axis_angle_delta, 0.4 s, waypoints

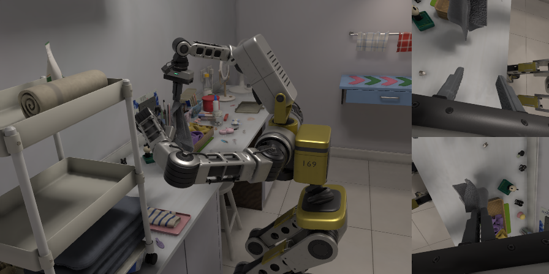R 484 -56 1102, 20 -1 -98, 98 -1 20, 4. L 437 118 966, -4 -67 -74, -100 3 3, 59. Base. Camera -159 1219 1492, 35 -86 -37, -93 -36 -6

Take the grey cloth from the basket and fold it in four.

right position: 0.0 0.0 0.0; rotation: -0.15 -0.92 0.36 0.1; gripper: 0.2
left position: 3.2 -6.1 -4.8; rotation: -1.00 0.07 0.02 14.9
base: 0.0 0.0 0.0
